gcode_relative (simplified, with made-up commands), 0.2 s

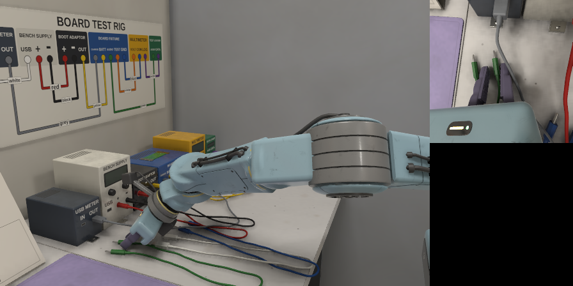R 744 231 15, 67 22 -71, 32 -95 0, 21. Base. Camera 279 797 393, 42 -88 -24, -90 -43 0

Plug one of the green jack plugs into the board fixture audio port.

G91 G1 X0.5 Y0.2 Z-0.3 A0.0 B0.0 C0.0 S0.0
